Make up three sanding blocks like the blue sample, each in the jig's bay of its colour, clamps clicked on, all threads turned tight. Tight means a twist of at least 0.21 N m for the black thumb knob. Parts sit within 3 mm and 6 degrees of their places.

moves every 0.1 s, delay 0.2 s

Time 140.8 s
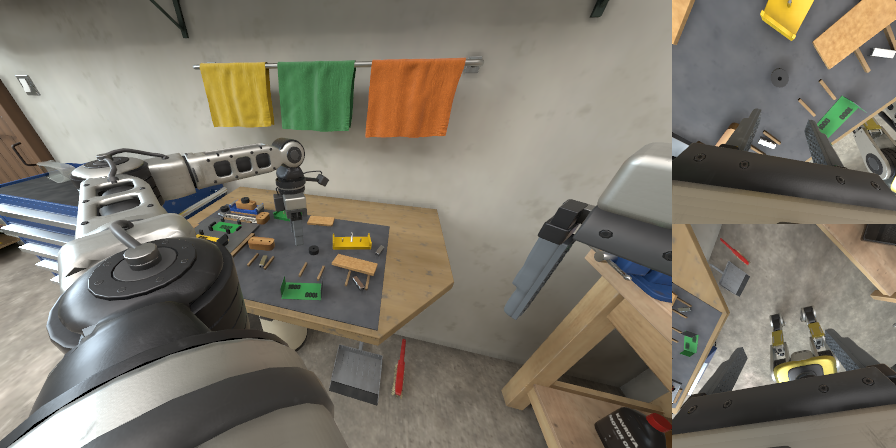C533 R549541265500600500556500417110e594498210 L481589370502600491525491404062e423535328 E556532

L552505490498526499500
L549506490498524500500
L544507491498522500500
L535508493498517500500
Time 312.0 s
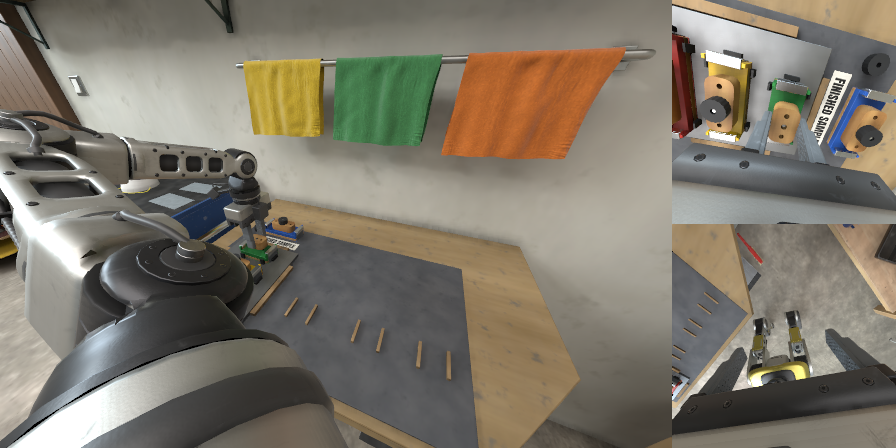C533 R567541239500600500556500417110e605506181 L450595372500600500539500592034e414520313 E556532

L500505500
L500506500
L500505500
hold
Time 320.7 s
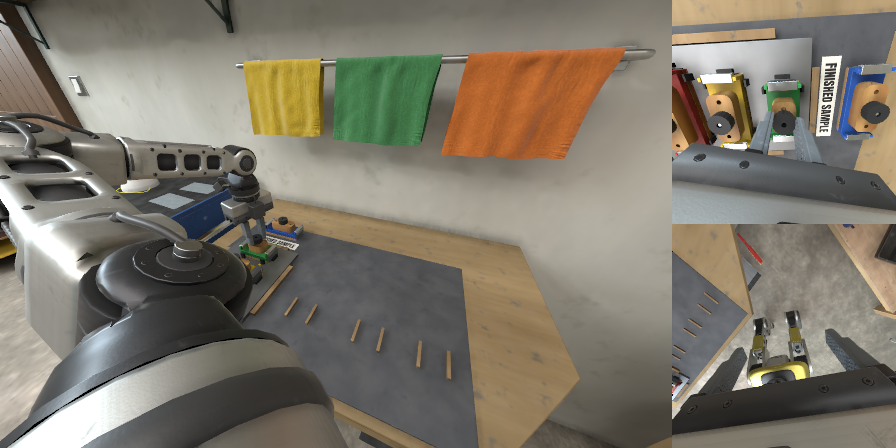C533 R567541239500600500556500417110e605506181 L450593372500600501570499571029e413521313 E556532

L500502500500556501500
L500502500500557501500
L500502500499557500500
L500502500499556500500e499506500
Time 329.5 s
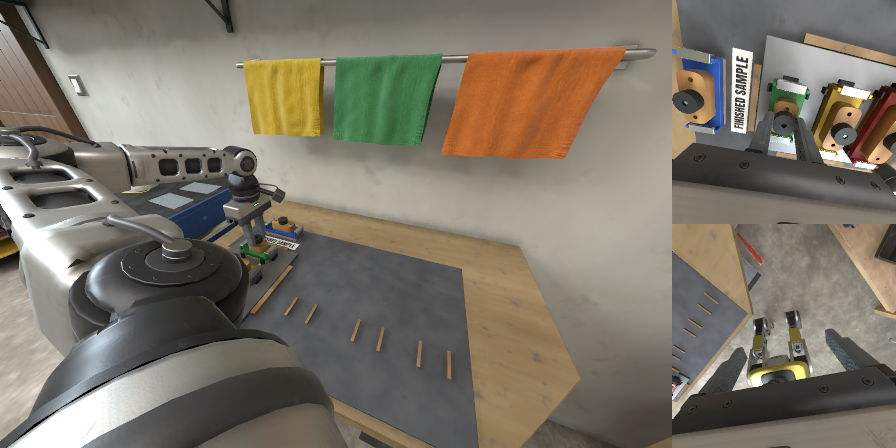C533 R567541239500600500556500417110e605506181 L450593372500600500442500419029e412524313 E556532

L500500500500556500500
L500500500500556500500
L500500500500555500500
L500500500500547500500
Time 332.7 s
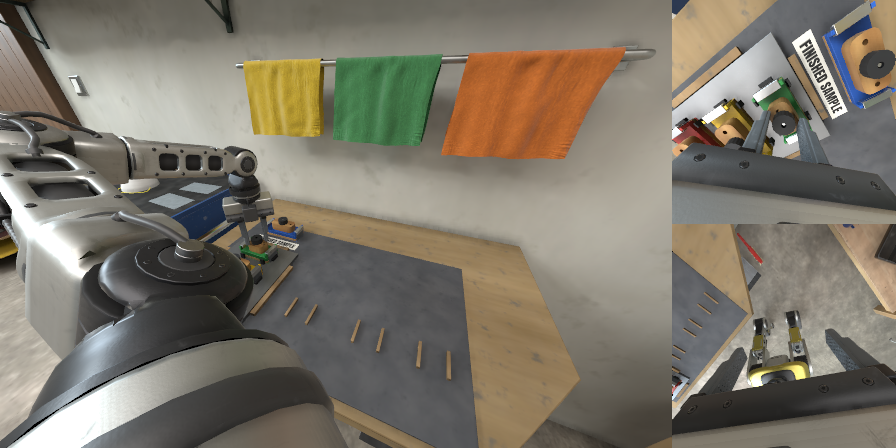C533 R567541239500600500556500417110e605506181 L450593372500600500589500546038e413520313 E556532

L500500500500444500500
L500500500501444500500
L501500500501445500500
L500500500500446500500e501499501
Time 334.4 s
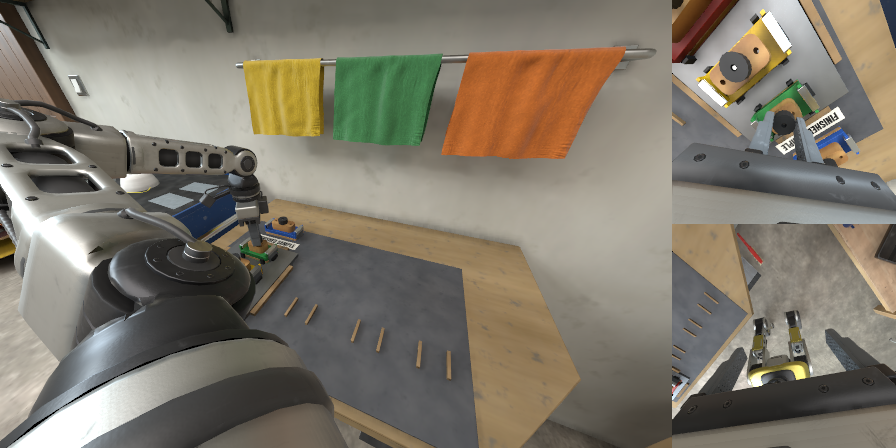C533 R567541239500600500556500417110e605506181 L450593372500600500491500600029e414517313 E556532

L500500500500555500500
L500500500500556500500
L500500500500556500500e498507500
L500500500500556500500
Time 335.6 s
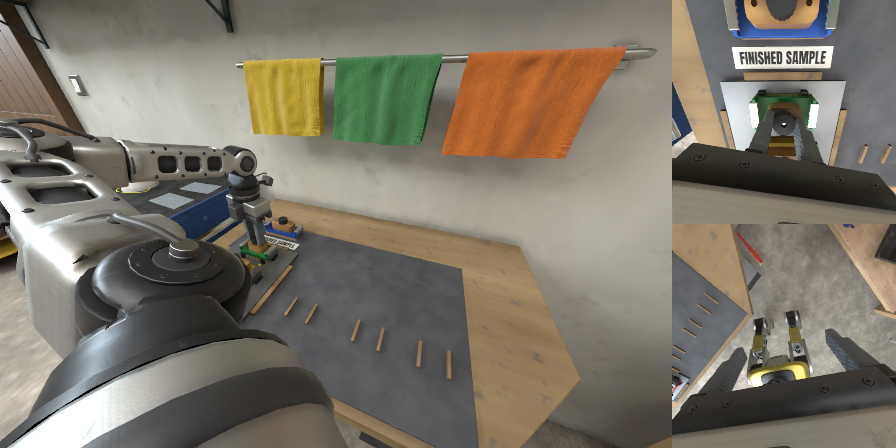C533 R568541239500600500556500417110e605506181 L450593372500600500574500433029e413522313 E556532

L500500500500555500500
L500500500500556500500
L500500500500556500500
L500500500500556500500
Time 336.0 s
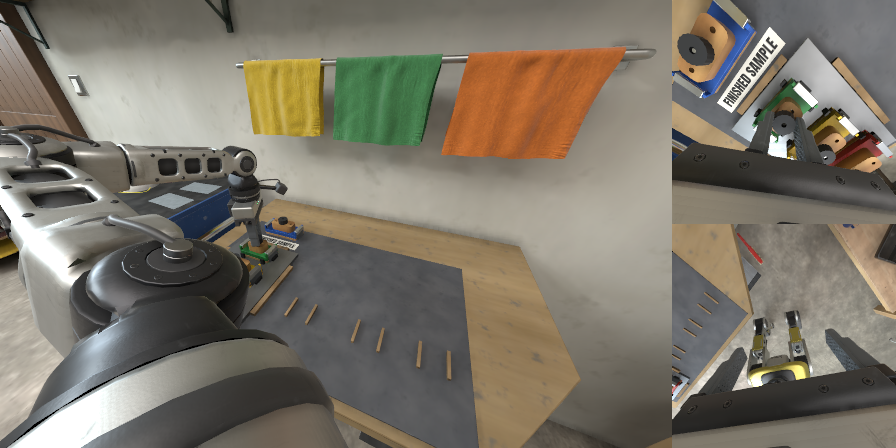C533 R567541239500600500556500417110e605506181 L450593372500600500490500400029e412524312 E556532

L500500500500556500500
L500500500500555500500e499506500
L500500500501555500500
L500500500501556500500
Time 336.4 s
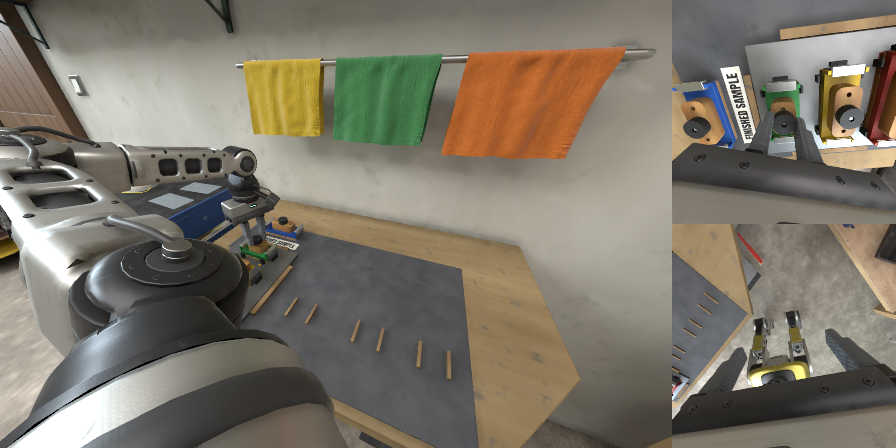C533 R567541239500600500556500417110e605506181 L450593372500600500420500440029e412525313 E556532

L500500500500556500500
L500500500500554500500
L500500500500537500500
L500500500500515500500
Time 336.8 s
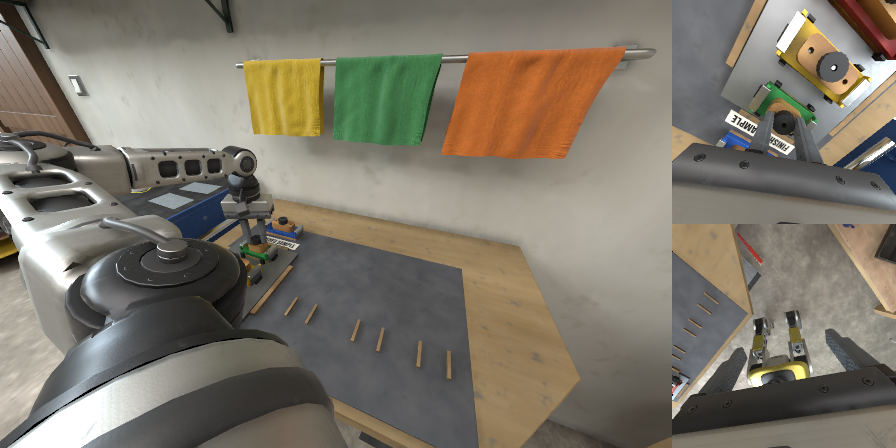C533 R567541239500600500556500417110e605506181 L450593372500600500402500519029e412526312 E556532

hold
hold
L500500500500500500510
hold
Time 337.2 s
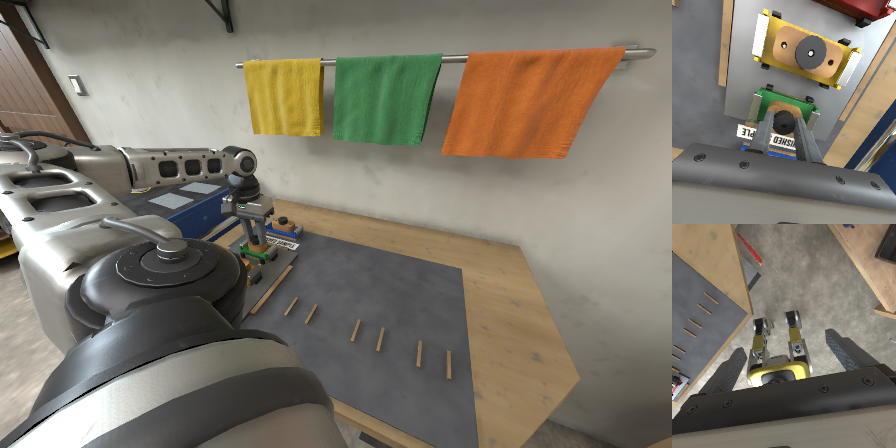C533 R567541239500600500556500417110e605506181 L450593372500600500405500531029e412526312 E556532

hold
hold
L500500500500491500500
L500500500500470500500e499502499
L500500500500452500500
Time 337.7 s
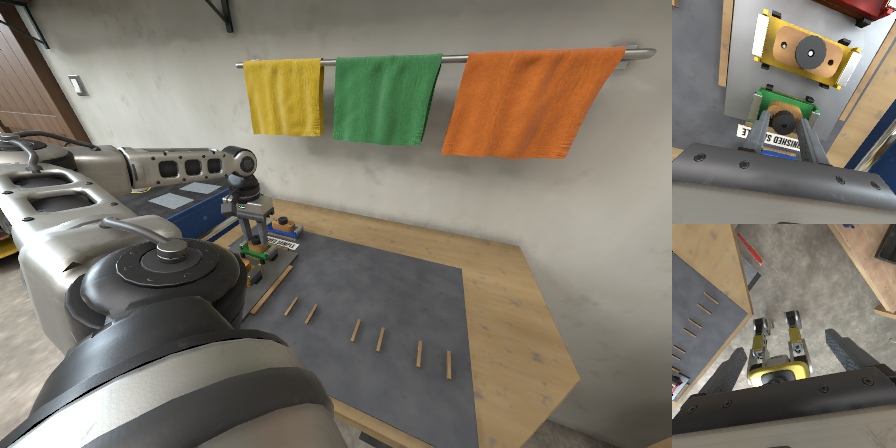C533 R567541239500600500556500417110e605506181 L450593372500600500405500530039e412526312 E556532

L500500500500446500500
L500500500500445500500
L500499500500444500500e500499500
L500500500500444500500
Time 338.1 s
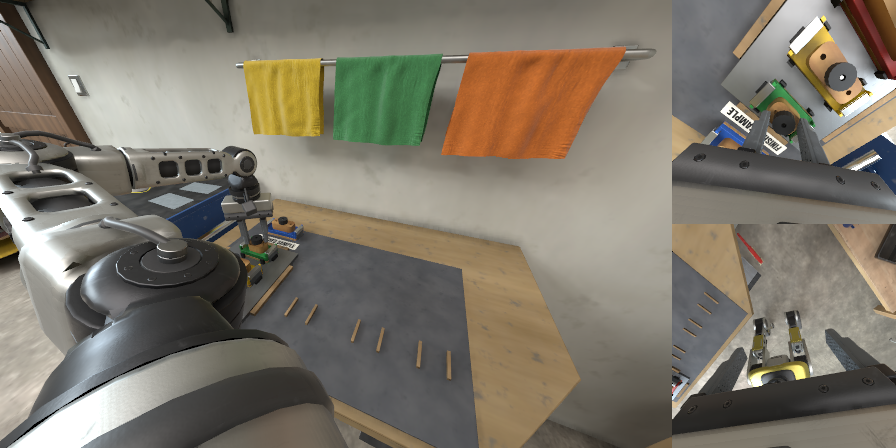C533 R567541239500600500556500417110e605506181 L450593372500600500404500472039e412526312 E556532

L500500500500444500500
L500500500500445500500
L500500500500445500500e501499501
L500500500500444500500
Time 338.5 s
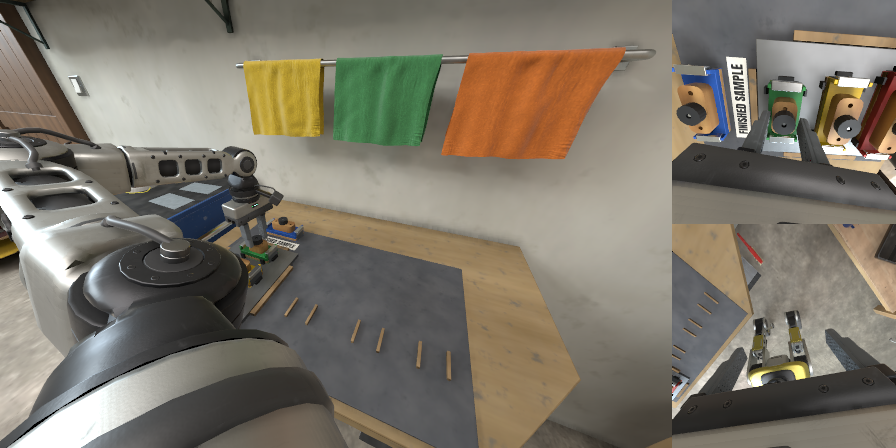C533 R567541239500600500556500417110e605506181 L450593372500600500466500406039e412524312 E556532

L500500500500444500500
L500500500500445500500
L500500500500445500500e501498501
L500500500500444500500
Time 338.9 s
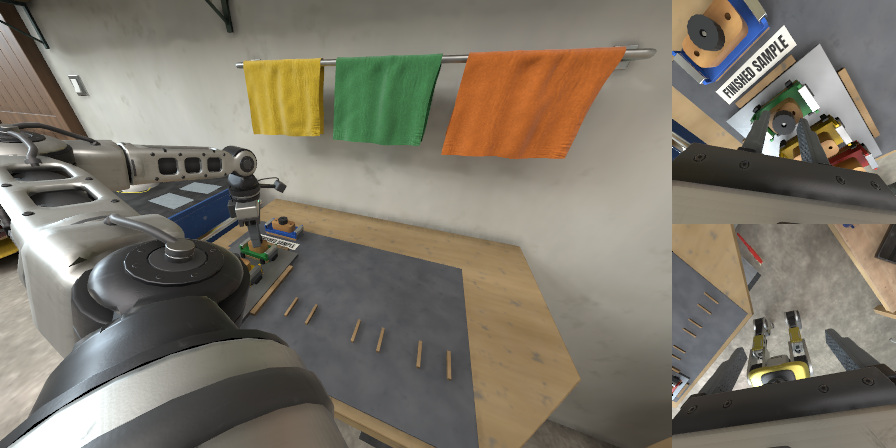C533 R567541239500600500556500417110e605506181 L450593372500600500547500412039e413522313 E556532

L500500500500444500500
L500500499500444500500
L500500500500444500500e500500500
L500500500500445500500
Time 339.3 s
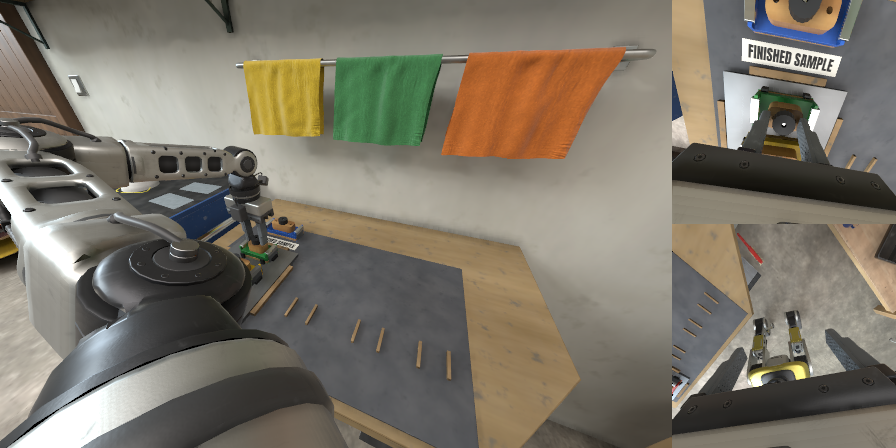C533 R567541239500600500556500417110e605506181 L450593372500600500597500475039e413521313 E556532

L500500500500445500500
L500500500500444500500
L500500500500444500500
L500500500500445500500
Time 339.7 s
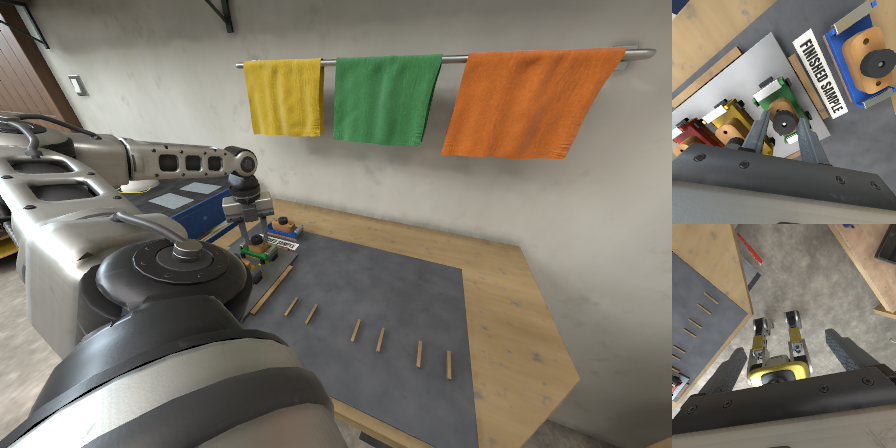C533 R567541239500600500556500417110e605506181 L450593372500600500583500555039e413520313 E556532

L500500500501445500500e500497499
L500500500501444500500
L500500500500444500500
L500500500500453500500
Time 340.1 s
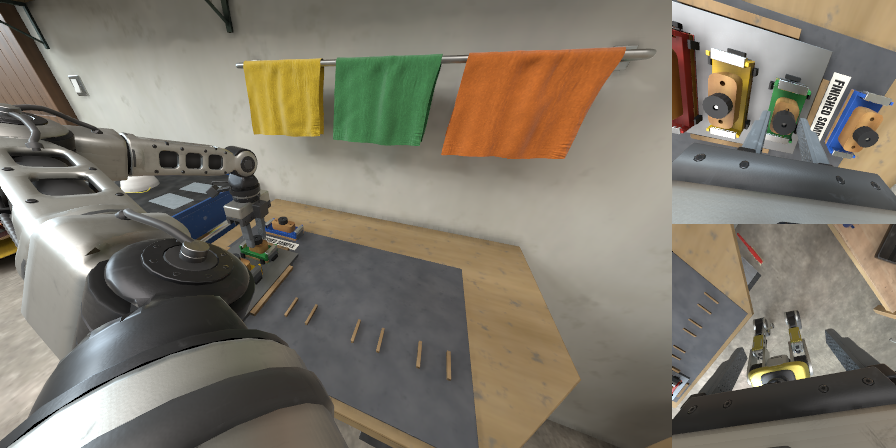C533 R567541239500600500556500417110e605506181 L450593372500600500515500599039e414518313 E556532

L501500500500475499500
L500500500500493500500
L500500500500499500500
L500500500
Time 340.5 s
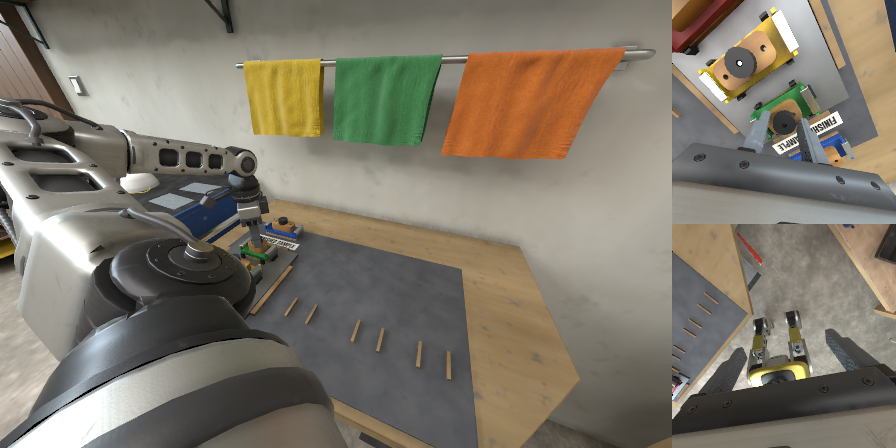C533 R567541239500600500556500417110e605506181 L450594372500600500463500593039e414517313 E556532

L500500500500500500485
hold
hold
hold
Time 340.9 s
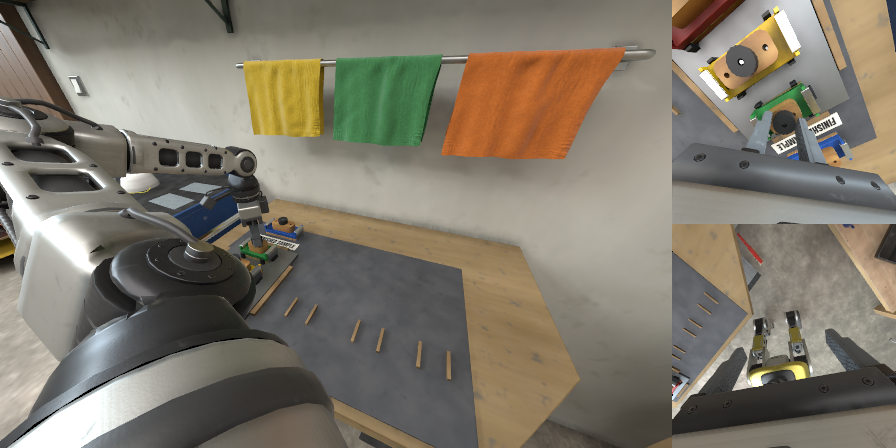C533 R567541239500600500556500417110e605506181 L450593372500600500462500592029e415517313 E556532

L500500500500509500493
L500500500500530500504
L500500500500548500500
L500500500500555500500e497508499
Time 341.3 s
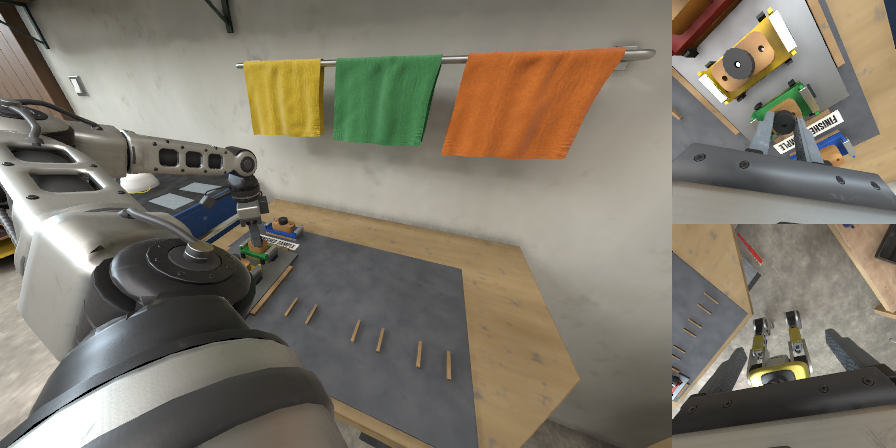C533 R567541239500600500556500417110e605506181 L450593372500600500472500596029e414517313 E556532

L500500500500556500500
L500500500500555500500
L500500500500555500500
L500500500500556500500
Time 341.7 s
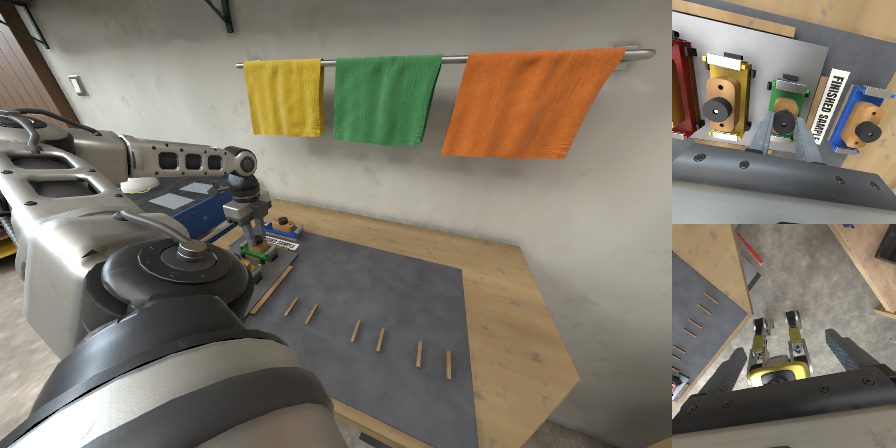C533 R567541239500600500556500417110e605506181 L450593372500600500551500586029e414519313 E556532

L500500500500556500500
L500500500500556500500e498506499
L500500500500556500500
L500500500500555500500
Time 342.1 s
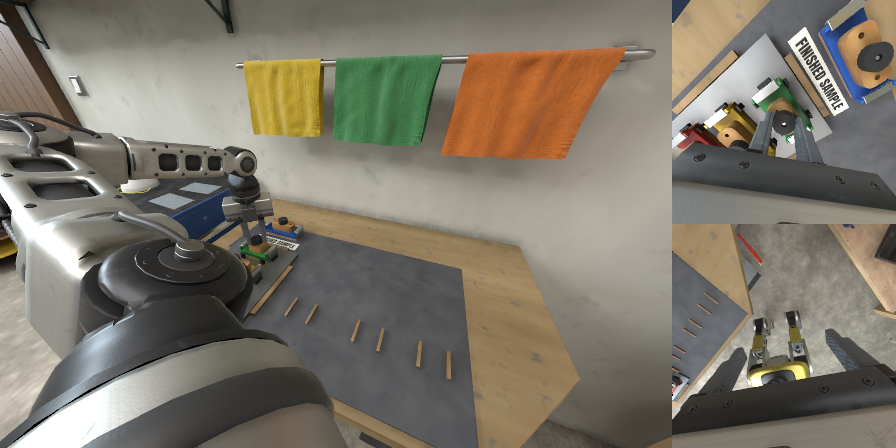C533 R567541239500600500556500417110e605506181 L450593372500600500598500521029e413520313 E556532

L500500500500555500500
L500500500500556500500
L500500500500556500500e498506499
L500500500500556500500
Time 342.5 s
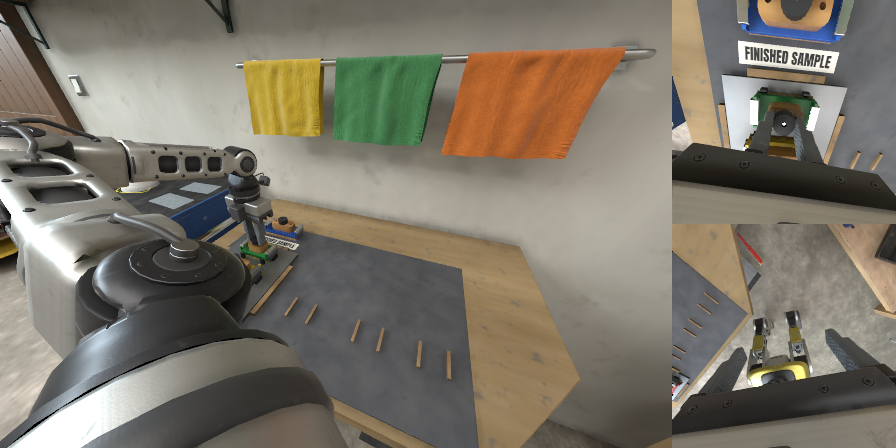C533 R567541239500600500556500417110e605506181 L450593372500600500574500433029e413522313 E556532

L500500500500556500500
L500500500500555500500
L500500500500555500500
L500499500500556500500e499506500
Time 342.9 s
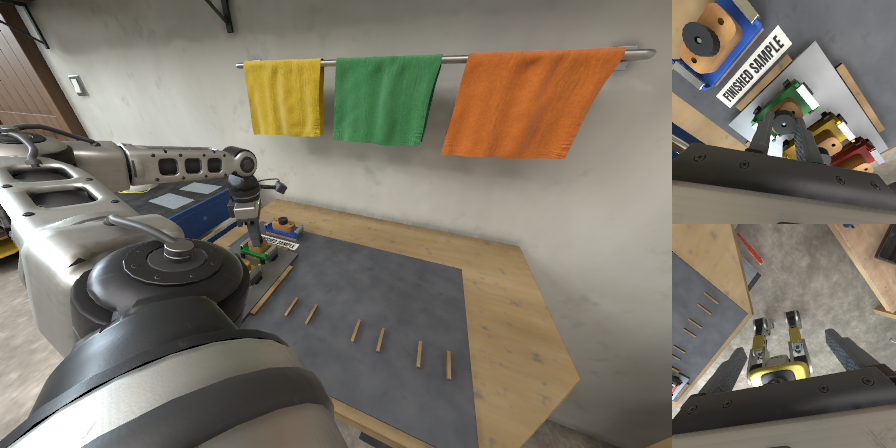C533 R567541239500600500556500417110e605506181 L450594372500600500501500400029e412524312 E556532

L500499500500556500500
L500500500500556500500
L500500500500556500500
L500499500500555500500
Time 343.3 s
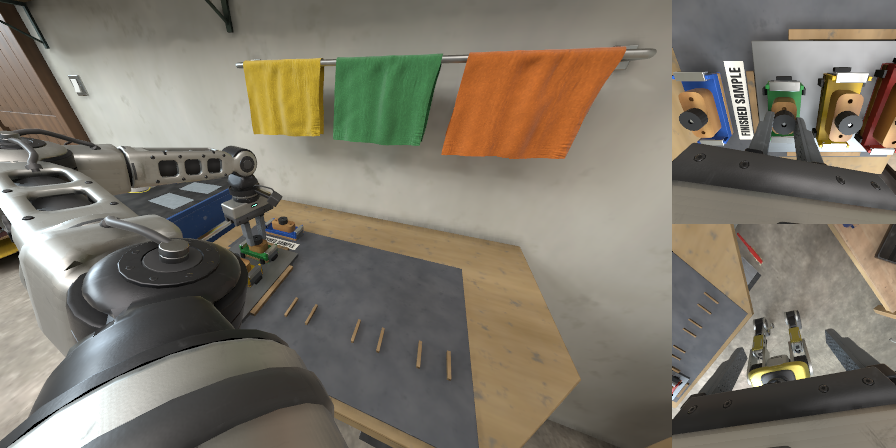C533 R567541239500600500556500417110e605506181 L450593372500600500434500425029e412525312 E556532

L500499500500555500500
L500499499500556500500e498505498
L500500499500547500500
L500500500500526500500
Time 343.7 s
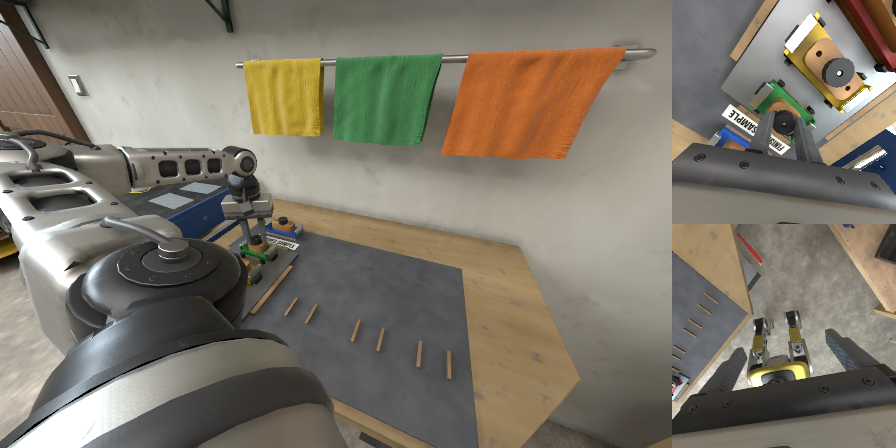C533 R567541239500600500556500417110e605506181 L450593372500600500400500499029e412525312 E556532

hold
hold
L500499500500500500510
hold
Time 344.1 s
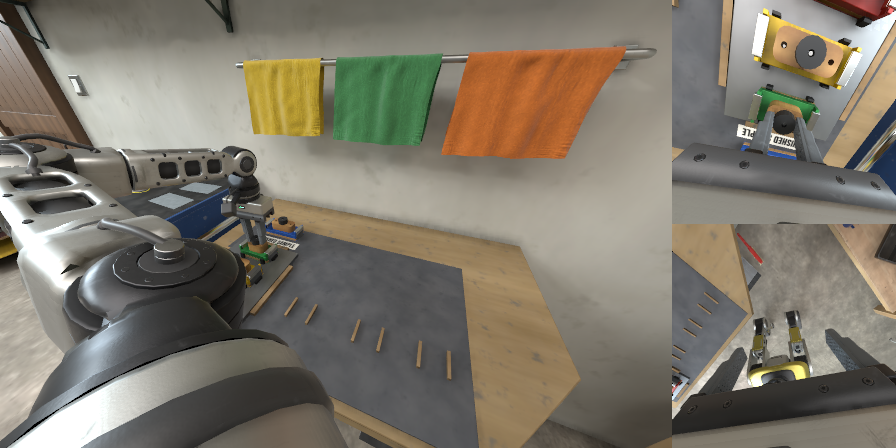C533 R567541239500600500556500417110e605506181 L450593372500600500405500532029e412527312 E556532

L500500500500498500500
L500501500500481500500
L500500500500459500500
L500500500500447500500
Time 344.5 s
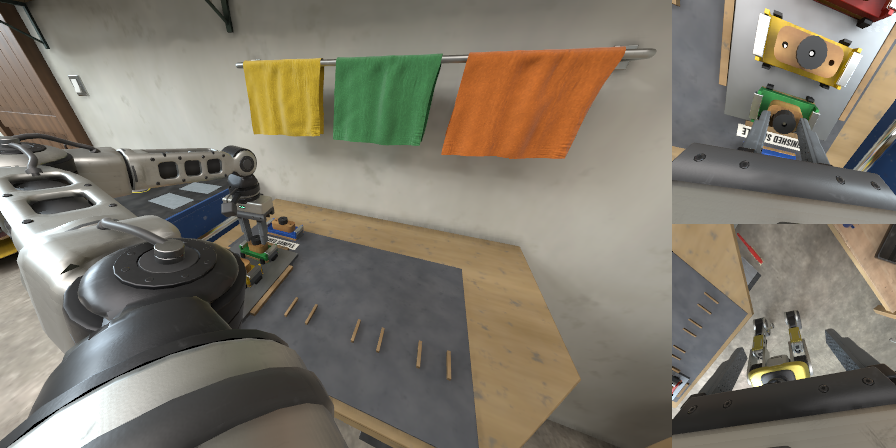C533 R567541239500600500556500417110e605506181 L450593372500600500404500527039e412527312 E556532

L500500500500445500500e500499500
L500500500500445500500
L500500500500445500500
L500500500500444500500
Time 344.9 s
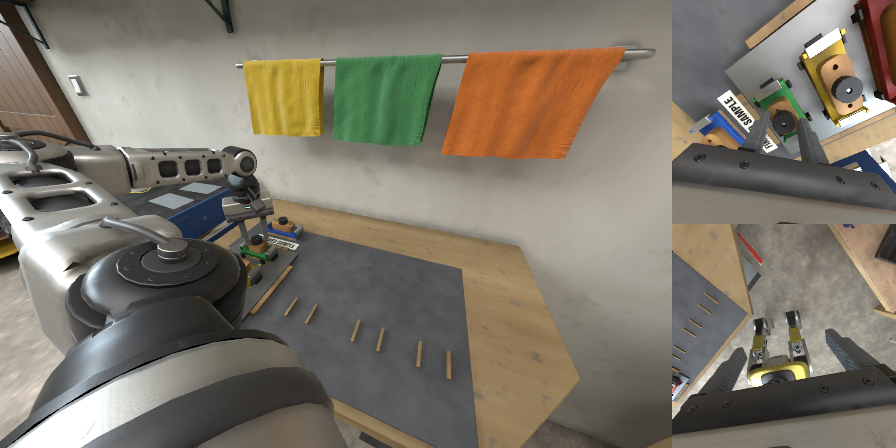C533 R567541239500600500556500417110e605506181 L450593372500600500412500453039e412526312 E556532

L500500500500444500500e501499501
L500500500500444500500
L500500500500445500500
L500500499500445500500
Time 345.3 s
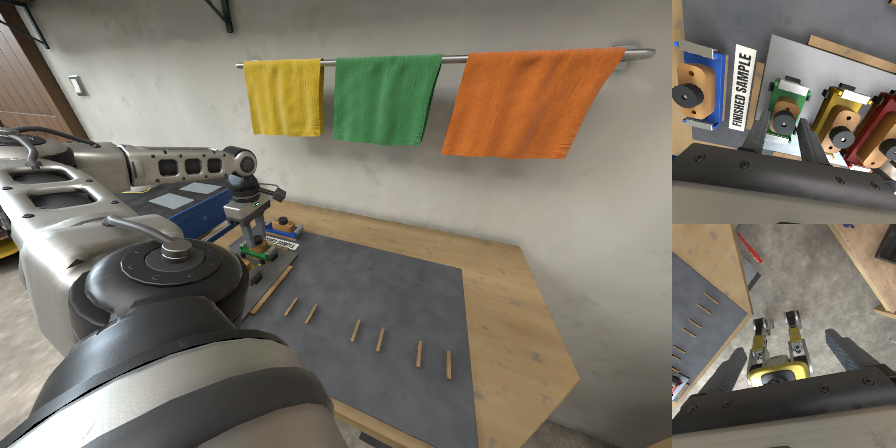C533 R568541239500600500556500417110e605506181 L450593372500600500487500401039e412524312 E556532

L500500500500444500500e500499500
L500500500500444500500
L500500500500445500500
L500500500500445500500
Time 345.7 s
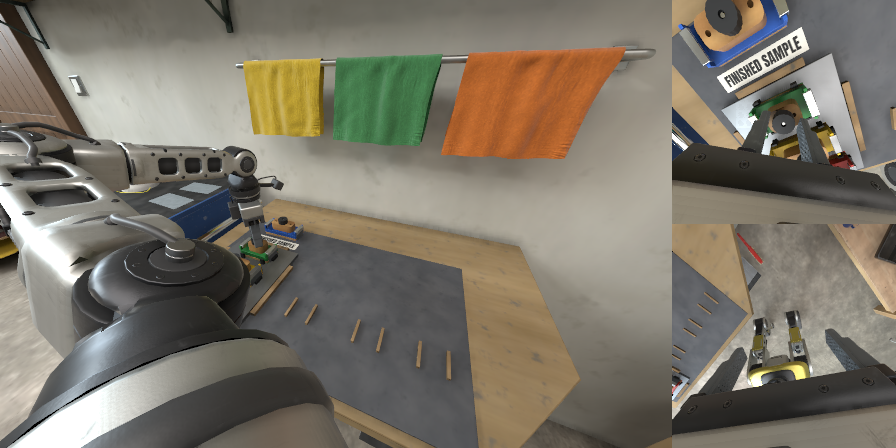C533 R567541239500600500556500417110e605506181 L450593372500600500556500417039e412523313 E556532

L500500500500444500500
L500500500500444500500e500498499
L500500500500444500500
L500499500500445500500
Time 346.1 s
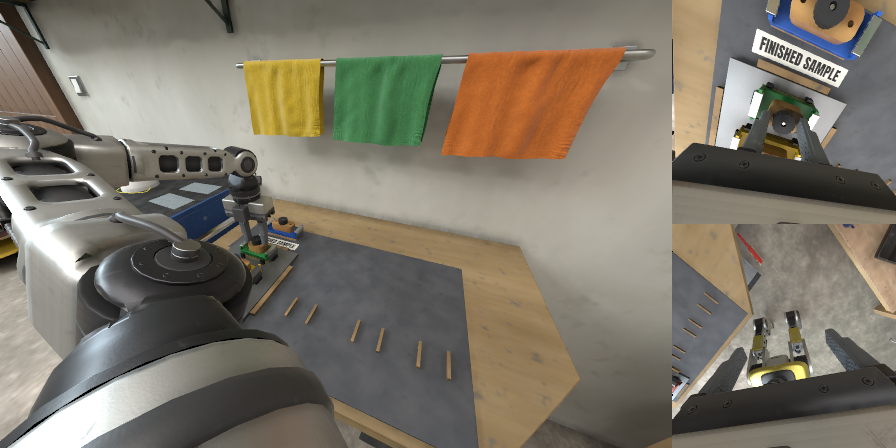C533 R567541239500600500556500417110e605506181 L450593372500600500600500496039e413521313 E556532

L500499500500445500500
L500500500500444500500e500497499
L500501500501444500500
L500501500500444500500
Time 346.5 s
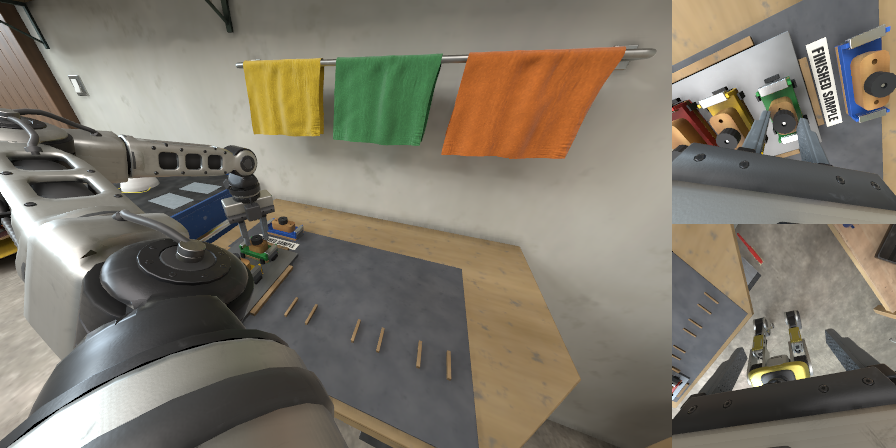C533 R567541239500600500556500417110e605506181 L450593372500600500577500563039e413520313 E556532

L500500500500445500500
L500499500500445500500e501499501
L500500500500446500500
L500500500500463500500
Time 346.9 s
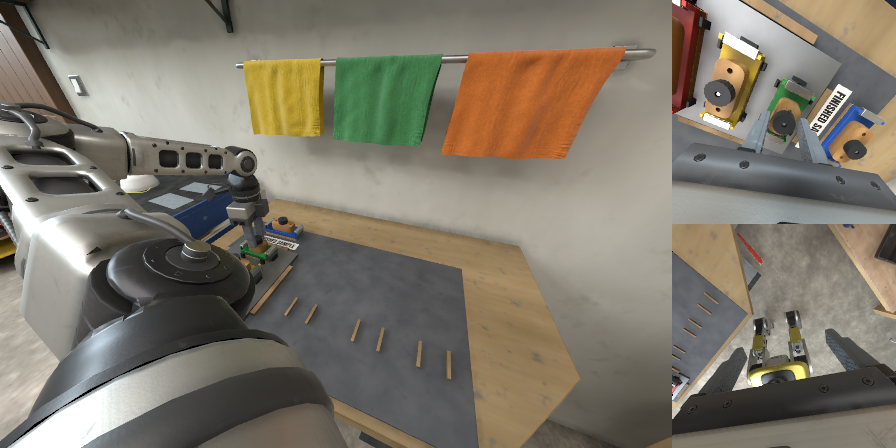C533 R567541239500600500556500417110e605506181 L450593372500600500494500600039e414518313 E556532

L501500500500485500500
hold
hold
L500500500501500500484
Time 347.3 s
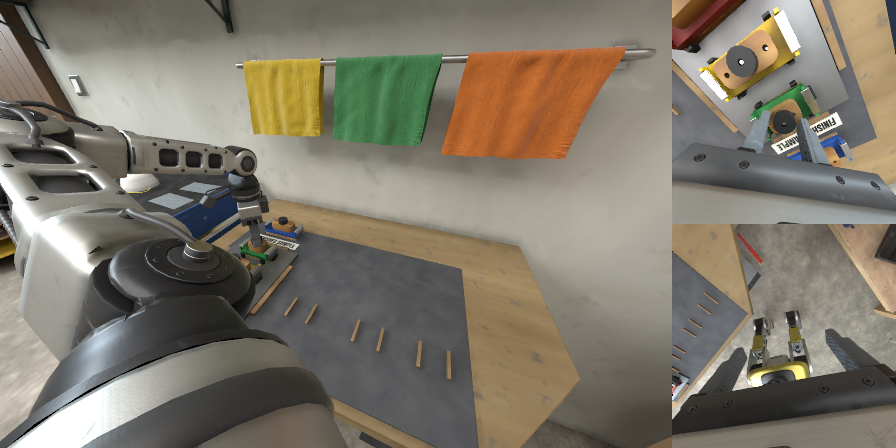C533 R567541239500600500556500417110e605506181 L450593372500600500462500592039e414517313 E556532

hold
hold
hold
L500500500500502500493
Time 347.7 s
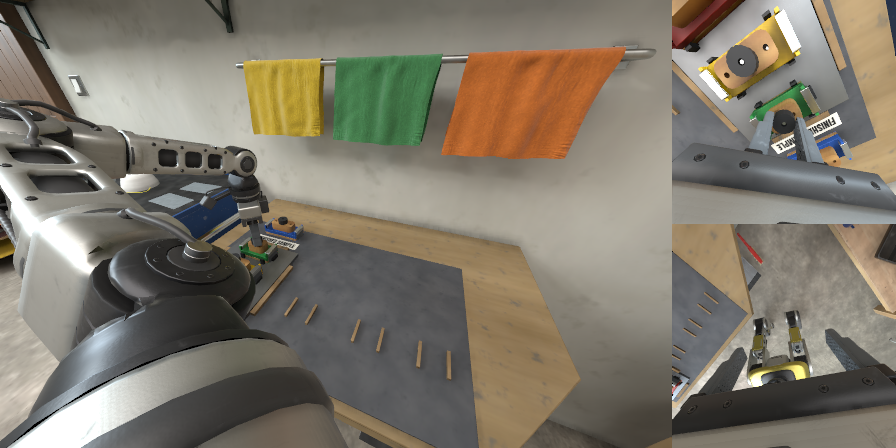C533 R567541239500600500556500417110e605506181 L450593372500600501462499592029e414517313 E556532

L500500500500519500504
L500500500500539500500
L500500500500539500500
L500500500500528500500
L500500500500520500500
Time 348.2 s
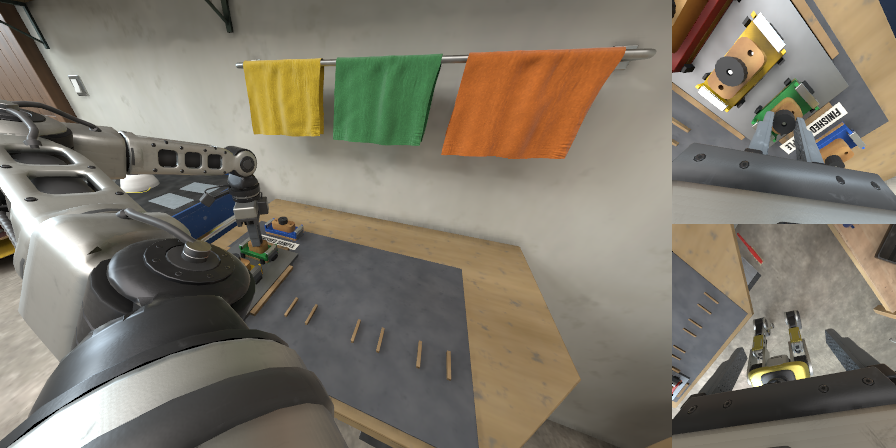C533 R567541239500600500556500417110e605506181 L450593372500600501490499599029e414518313 E556532

L500500500500518500500
L500500500500518500500
L500500500500519500500
L500500500500530500500
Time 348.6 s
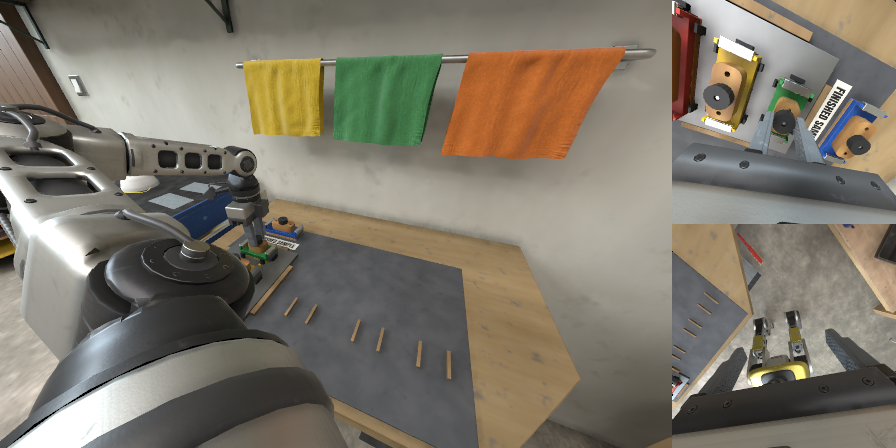C533 R567541239500600500556500417110e605506181 L450593372500600500525500597029e414518313 E556532

L500500500500545500500e498507500
L500500500500553500500
L500500500500554500500
L500500500500554500500
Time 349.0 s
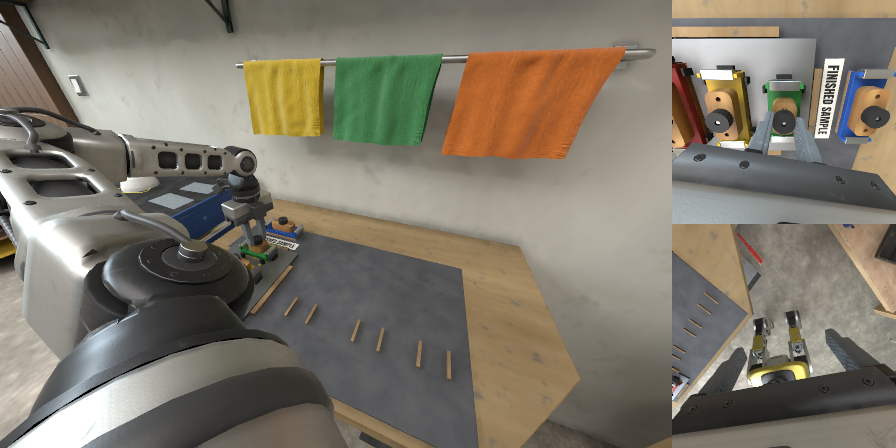C533 R567541239500600500556500417110e605506181 L450593372500600500566500575029e413520313 E556532

L500500500500555500500
L500500500500555500500
L500500500500555500500e499505500
L500500500500555500500
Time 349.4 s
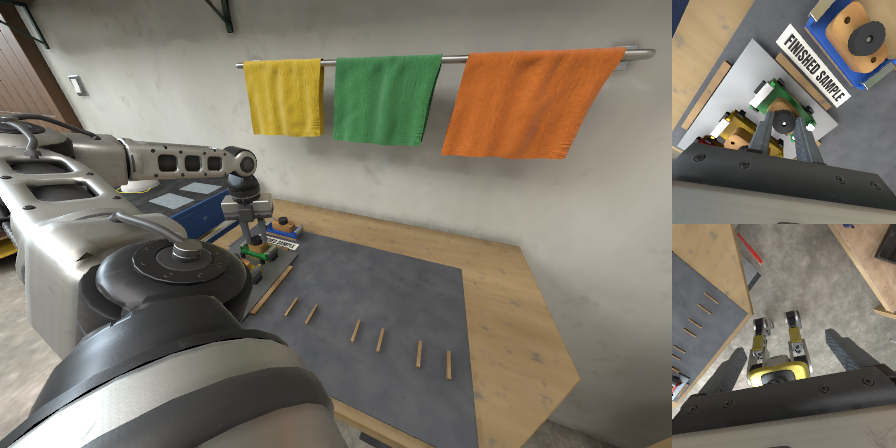C533 R567541239500600500556500417110e605506181 L450593372500600500600500503029e413521313 E556532

L500500500500554500500
L500500500500542500500
L501500500500528500500
L501500500500520500500
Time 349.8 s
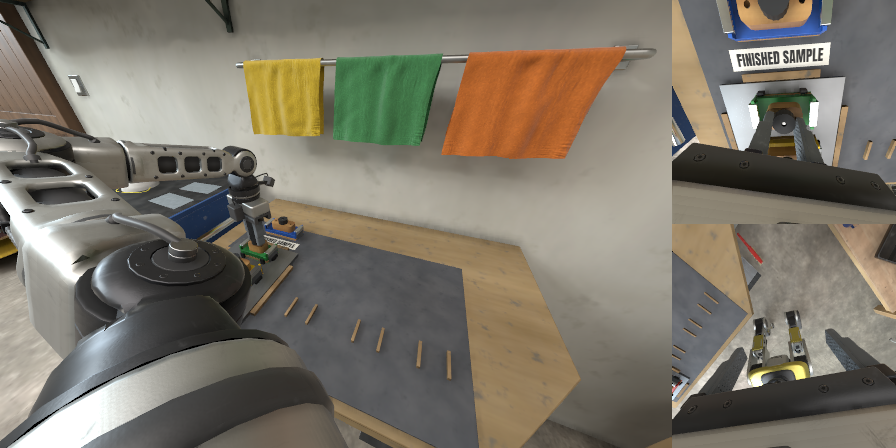C533 R568541239500600500556500417110e605506181 L450593372500600500565500424029e412522312 E556532

L501500500500518500500e499504500
L500500500500518500500
L500500500500519500500
L501500500500531500500
